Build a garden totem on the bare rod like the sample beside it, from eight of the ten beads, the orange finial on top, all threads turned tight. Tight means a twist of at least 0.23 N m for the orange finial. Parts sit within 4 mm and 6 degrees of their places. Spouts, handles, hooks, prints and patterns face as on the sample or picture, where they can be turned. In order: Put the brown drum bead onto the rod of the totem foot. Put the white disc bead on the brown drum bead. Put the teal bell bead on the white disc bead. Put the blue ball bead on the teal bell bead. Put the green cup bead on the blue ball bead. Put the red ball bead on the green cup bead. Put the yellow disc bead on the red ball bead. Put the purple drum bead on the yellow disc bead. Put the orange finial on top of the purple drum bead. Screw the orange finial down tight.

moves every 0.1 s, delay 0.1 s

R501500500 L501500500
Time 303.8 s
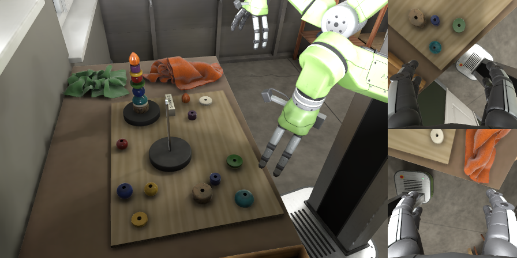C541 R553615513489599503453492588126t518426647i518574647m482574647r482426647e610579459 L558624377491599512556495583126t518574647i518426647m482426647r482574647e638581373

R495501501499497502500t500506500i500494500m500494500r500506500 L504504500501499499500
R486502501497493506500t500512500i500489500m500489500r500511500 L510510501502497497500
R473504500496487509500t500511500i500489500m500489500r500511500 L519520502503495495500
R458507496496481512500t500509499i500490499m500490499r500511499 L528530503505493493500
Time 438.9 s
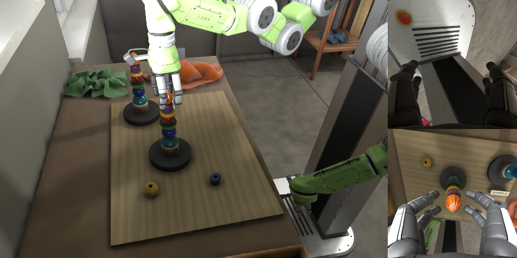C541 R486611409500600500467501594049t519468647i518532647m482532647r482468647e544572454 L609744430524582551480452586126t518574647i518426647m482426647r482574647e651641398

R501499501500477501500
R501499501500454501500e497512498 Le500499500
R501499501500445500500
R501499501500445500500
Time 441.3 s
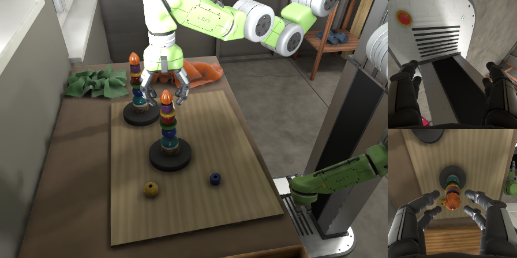C541 R486611409500600499597500524046t519470647i518531647m482530647r482469647e543577453 L609744430524582551480452586126t518574647i518426647m482426647r482574647e651641398

R501499501500445501500t500505499i500492498m500492498r500508498
R501499501500445501500t500502500i500498500m500497500r500502500
R501499501500445500500t500504500i500496500m500495500r500504500
R501499501500445500500t500504501i500497501m500497501r500503501
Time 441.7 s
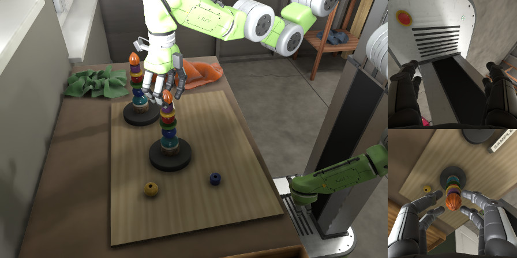C541 R486611409500600500548500588034t519475646i518525646m482523646r482476646e543576453 L609744430524582551480452586126t518574647i518426647m482426647r482574647e651641398

R501500501500444501500t500504500i500496500m500495500r500504500
R502500501500453501500t500505500i500496500m500495500r500504500
R502499500500475500500t500505500i500495500m500495500r500505500
Rt500505500m500495500
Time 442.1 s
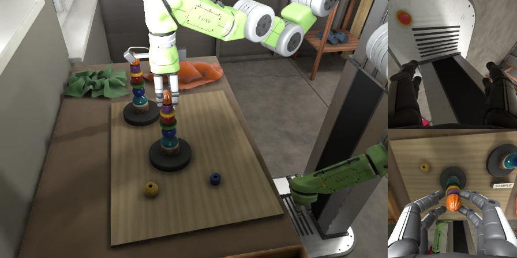C541 R486611409500600500478500597025t519480647i518521646m482518647r482480646e543577453 L609744430524582551480452586126t518574647i518426647m482426647r482574647e651641398

R501499501499499500500t500505500i500496500m500495500r500505500
Rt500505500i500495500m500500499r500505500
Rt500505500i500495500r500505500
R501499500500501500500t500505500i500501500m500501500r500505500
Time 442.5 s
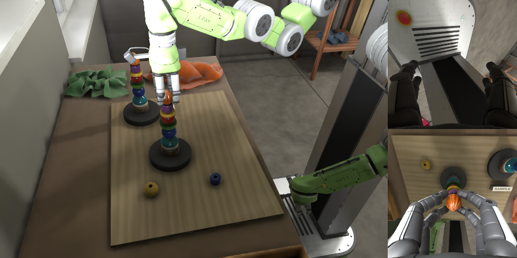C541 R486611409500600499475501597014t519487647i518517647m482517647r482485646e543577453 L609744430524582551480452586126t518574647i518426647m482426647r482574647e651641398

R501499500500517500500t500501500i500499500r500502500
R501500501500539500500t500503498i500492497m500493498r500505498
R501500501500552500500t500508496i500484494m500485494r500512494e501495501
R501499501500555500500t500513493i500478490m500478490r500519490e500497500
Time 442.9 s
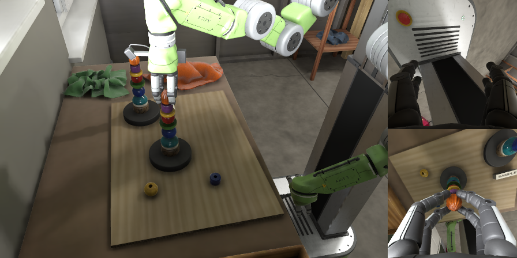C541 R486611409500600499513501599008t519490646i518514646m482515646r482490646e544575453 L609744430524582551480452586126t518574647i518426647m482426647r482574647e651641398

R502498500500555500500e500498500
R502498499499555500500t499510495m500482492e500498500
R502498499499555500500i500482492r500517492e500498500
R503497499500556499500e499500499
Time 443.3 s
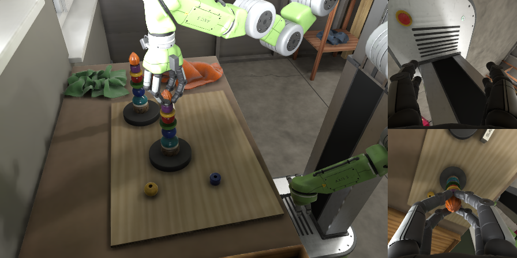C541 R486611409500600499582501557002t519493644i518511645m482511645r482492644e544575453 L609744430524582551480453586126t518574647i518426647m482426647r482574647e650640398

R503498498500556499500m500484493e499501498
R502498498499555500500e500500499
R503498498499555500500e500499500
R502498498500555500500e500499499
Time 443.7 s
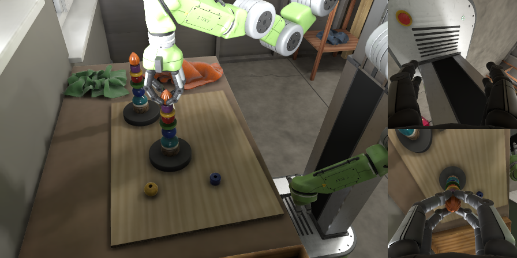C541 R486611410500600499597500478001t519493644i518510645m482511645r482492645e544575453 L609744430524582551480453586126t518574647i518426647m482426647r482574647e651641398

R502498497500556500500e499499499
R502498497499555500500e499499499
R502498498499555500500e499499500
R502498498499555499500e499499499
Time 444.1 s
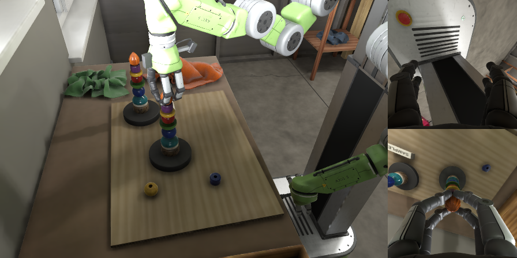C541 R486611409500600500549500413001t519492645i518510645m482510645r482491645e544575453 L609744430524582551480453586126t518574647i518426647m482426647r482574647e650641398

R502498497499555499500e499499499
R501498497499555500500t499511495i500485493m500486494e500499499
R501498498500556500500e500499499
R502498498500556500500e500499499
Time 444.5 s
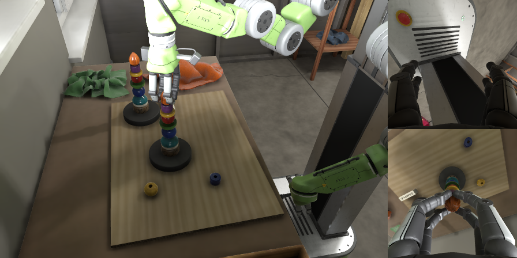C541 R486611409500600500468500405001t519492645i518509645m482510645r482491645e544574453 L609744430524582551480453586126t518574647i518426647m482426647r482574647e650640398

R501498497499555500500e500500500
R501498498499555500500e500501500
R501498498499555500500e499501499
R501498498499555500500e500500499
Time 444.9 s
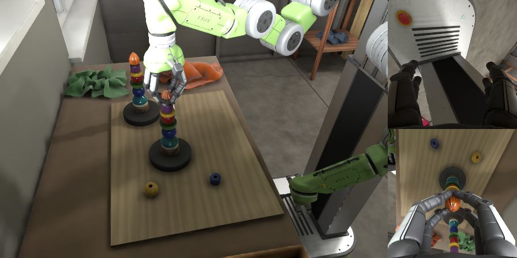C541 R486611409500600500408500460001t519493645i518509645m482510645r482491645e544574453 L609744430524582551480453586126t518574647i518426647m482426647r482574647e650641398

R501498498499556500500e500500499
R501498498500556500500e500500499
R501498498500555500500e500499499
R501498498499556500500t499510495i500486493m500486493r500516492e501497500
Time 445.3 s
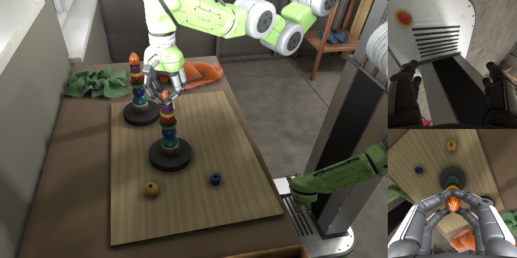C541 R486611409500600500409500540001t519493645i518510645m482511645r482491645e544575453 L609744430524582551480453586126t518574647i518426647m482426647r482574647e650641398

R501498498499556500500t500504498i500493497m500494497r500507497
R501498498500552500500t500499500i500499500m500499500r500499500
R500499499500533501500t500498500i500501500m500501500
R500499499499512501500t500498500r500498500
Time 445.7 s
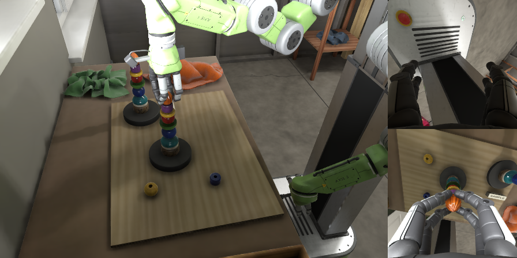C541 R486611409500600500463500593004t519492645i518512646m482513646r482491645e544572454 L609744430524582551480453586126t518574647i518426647m482426647r482574647e650640398

Rt500498500i500501499m500501499r500497500
Rt500496500i500502499m500502499r500495500
Rt499488501i500510500m500510500r500487501
R500499500500487500500t499483501i500518500m500518500r500480501e498504498
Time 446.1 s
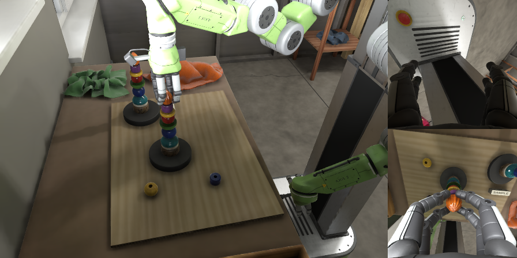C541 R486611409500600499468501595010t519488645i518514645m482516645r482487645e545572454 L609744430524582551480452586126t518574647i518426647m482426647r482574647e650640398

R501499501500465500500t499483501i500523500m500523500r500482501
R501499501500450501500t500489501i500512501m500514501r500489501e496512497 Le501499500
R501499501500445501500t500494501i500503501m500503501
R501499501500444501500m500497500r500499500
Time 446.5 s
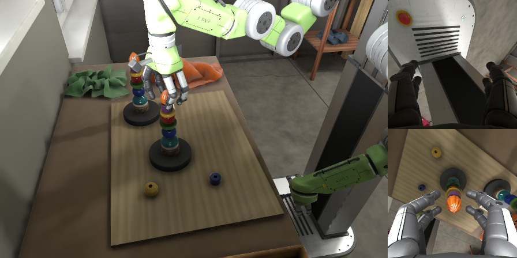C541 R486611408500600499423500564049t518470646i518534646m482536646r482468647e544575453 L609744430524582551480452586126t518574647i518426647m482426647r482574647e651640398

R501499502500445500500t500499500i500498500m500496500
R501499502501445500500
R501499501500445501500
R501500500500445501500
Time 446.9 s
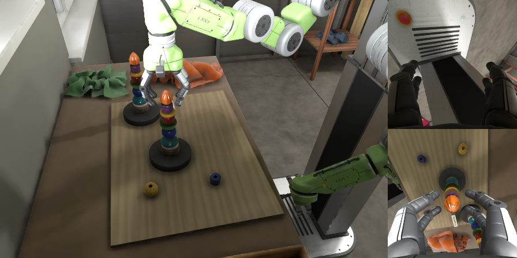C541 R486611409500600499401500485048t518468647i518532647m482533646r482468646e543577452 L609744430524582551480452586126t518574647i518426647m482426647r482574647e650640398

R501500501500445500500
R501499501500445500500
R501499502500445501500
R501499501500445501500
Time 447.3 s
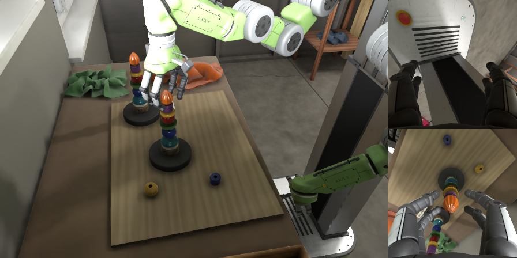C541 R486611408500600499444499417048t518468647i518532647m482532646r482468646e543577453 L609744430524582551480452586126t518574647i518426647m482426647r482574647e650640398

R501499501501445500500
R501499501501445500500
R501500501500445501500
R501499501500445501500
